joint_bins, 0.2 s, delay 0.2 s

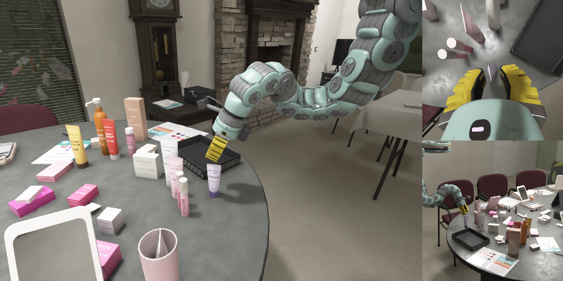R joints -54 5 22 33 41 -39 -136, 488 281 883, 32 24 -92, 60 -80 0, 28. Torso joints 610. Camera 69 641 1171, 70 -58 -42, -64 -77 -1

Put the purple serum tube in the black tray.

115 126 138 124 135 136 139 76 127
